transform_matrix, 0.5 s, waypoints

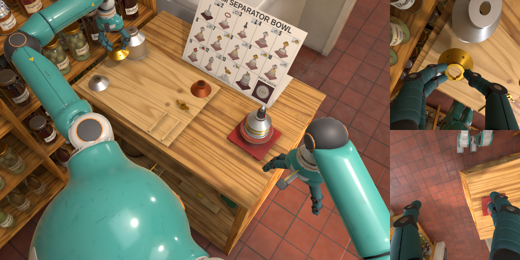R 386 -195 1075, 0 0 -100, 0 100 0, 126, tips 0 -75 146, 12 74 147, -12 74 147. L 373 607 940, 0 0 -100, 74 -68 0, 29, tips 0 24 146, 12 -22 147, -12 -21 147. Base. Camera 16 -271 1814, 34 40 -85, 77 -64 0
right matrix: -1.000 0.000 -0.001 0.386 0.001 1.000 0.000 -0.195 0.001 0.000 -1.000 1.075; gripper: 0.126; thumb: 0.000 -0.075 0.146; index: 0.012 0.074 0.147; middle: -0.012 0.074 0.147
left matrix: 0.677 0.736 0.005 0.373 0.736 -0.677 0.003 0.607 0.005 0.002 -1.000 0.940; gripper: 0.029; thumb: 0.000 0.024 0.146; index: 0.012 -0.022 0.147; middle: -0.012 -0.021 0.147
base: 0.000 0.000 0.000

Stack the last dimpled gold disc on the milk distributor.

right matrix: -1.000 0.000 0.000 0.386 0.000 1.000 0.001 -0.195 0.000 0.001 -1.000 1.075
left matrix: 0.488 0.873 -0.006 0.413 0.873 -0.488 -0.001 0.485 -0.003 -0.004 -1.000 0.988; gripper: 0.013; thumb: 0.000 0.010 0.141; index: 0.012 -0.011 0.143; middle: -0.012 -0.013 0.144
